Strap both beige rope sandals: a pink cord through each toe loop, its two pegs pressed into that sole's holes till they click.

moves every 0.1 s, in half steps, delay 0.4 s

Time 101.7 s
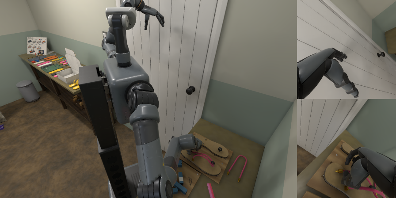C536 R563703392502600500564499577008t517529608i525563609m506544575r487541567e506623301 L510549529518594527402518503096t517513622i529394623m506393625r482393621e426578534

R503530492500492500500
R505522493500494500500
hold
hold
R497500500
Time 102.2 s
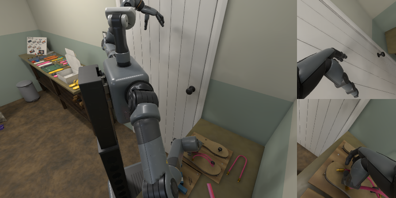C536 R563706391500600501561499579008t517529608i525563609m506544575r487541567e507623301 L510549529518594527402518503096t517513622i529394623m506393625r482393621e426578534

hold
R500506500
R500510500
R500510500
R500512500
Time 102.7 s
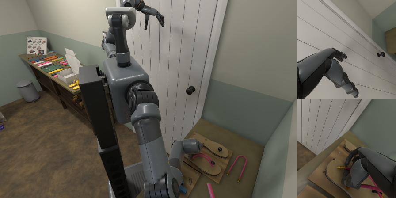C536 R563707391500600500560499580008t517529608i525563609m506544575r487541567e508623301 L510549529518594527402518503096t517513622i529394623m506393625r482393621e426578534

R500498500
hold
hold
hold
hold
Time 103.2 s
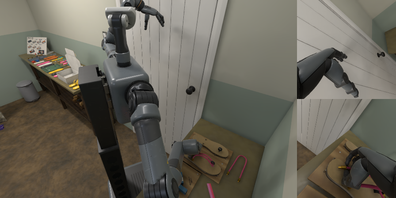C536 R563708391500600501560499580008t517529608i525563609m506544575r487541567e507623301 L510549529518594527402518503096t517513622i529394623m506393625r482393621e426578534

R498500499
Rt500506500i500495500
R503500500
Ri500495500
R501500498t500503500i500495500
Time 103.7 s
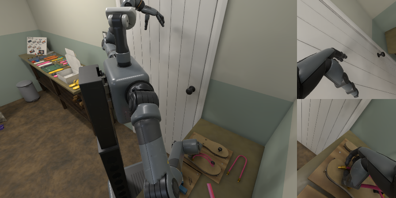C536 R563708391500600501560499580008t517529608i525563609m506544575r487541567e507623301 L510549529518594527402518503096t517513622i529394623m506393625r482393621e426578534

Ri500495500
Rt500502500i500495500
Rt500503500i500495500
R500502500t500499499i500494499
R500504500t500502498i500497498
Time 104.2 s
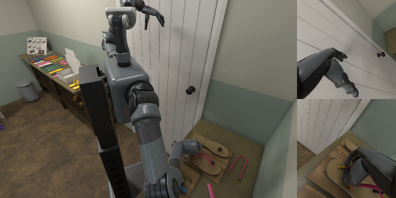C536 R564708391500600501560499580000t517535608i525556609m506544575r487541567e507623301 L510549529518594527402518503096t517513622i529394623m506393625r482393621e426578534

Rt501505498i500495497m500500498r500500498
Rt501509497i500494496m500500497r500500497
hold
R500504500m500500497r500500497
Rm500500497r500500497
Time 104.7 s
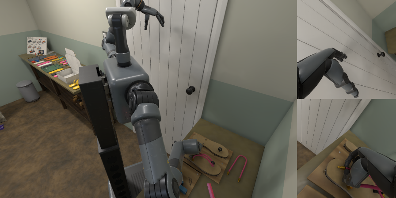C536 R564708391500600501560499580000t517534608i525553609m506544575r487541567e508623301 L510549529518594527402518503096t517513622i529394623m506393625r482393621e426578534

Rm500500497
Rm500500497r500500497
R500502500m500500497
Rm500500497r500500497
Rm500500497
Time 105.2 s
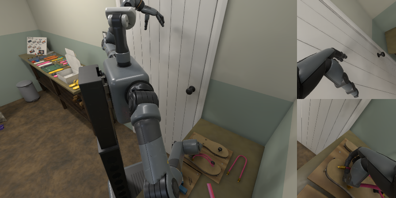C536 R564708391500600501560499580000t517536607i525553609m506544569r487541562e507623301 L510549529518594527402518503096t517513622i529394623m506393625r482393621e426578534

Rm500500497r500501498
Rr500501498
R500494500498500499500m500501498
R501478498r500501499
R504468498495506494500t501505498i500495497
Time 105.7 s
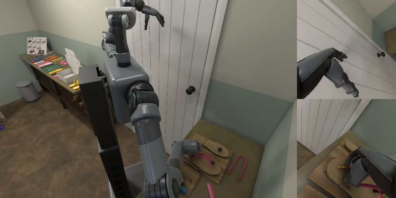C536 R564708391500600501560499580000t517536607i525553609m506544565r487541558e507623301 L510549529518594527402518503096t517513622i529394623m506393625r482393621e426578534

R505472496489514488500t501503499i500497498m500500501
R506478495484524481500i500496498m500500502r500500502
R510486490476534476500m500500503
R512492489469540471500t501505498
R515496489465544470500i500495497m500500501
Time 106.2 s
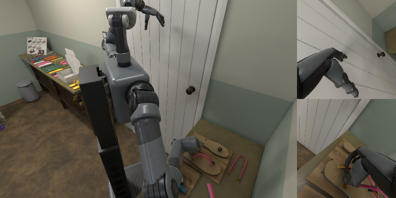C536 R564703390505600496564500577000t517536608i525554609m506545563r486542557e504624301 L510549529518594527402518503096t517513622i529394623m506393625r482393621e426578534

R517496490462546471500t501506498i500494497m500500499r500500499
R516496491462546474500t501507497m500500498e501568579
R517498490465540480500i500493496r500500498
R521502488470532487500m500500498
R517504490480522491500t501506497i500494496
